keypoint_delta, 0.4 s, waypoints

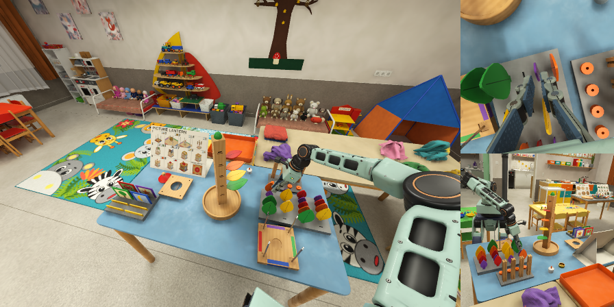R 242 672 514, -30 95 8, 23 -1 97, 14. Base. Camera 794, 0 64 77, 100 0 0

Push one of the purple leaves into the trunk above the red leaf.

R484549504502501498503502498 B500500500
